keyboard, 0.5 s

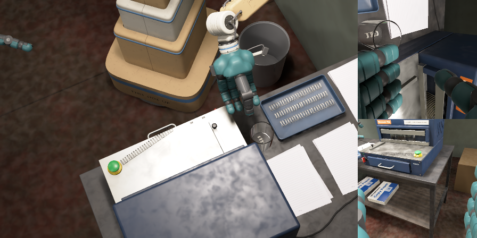R -733 1649 932, 73 21 -65, -68 7 -73, 156, tips 0 -96 181, 43 93 184, 14 93 184, -14 93 184, -43 93 184. L 46 1674 767, 23 64 -73, 21 -77 -60, 51, tips 0 40 180, 43 -37 183, 14 -37 183, -14 -37 183, -43 -37 183. Camera 2677, -9 91 40, 100 10 0

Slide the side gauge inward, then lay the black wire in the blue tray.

L> a6 f38 s15 i7 q4 j2
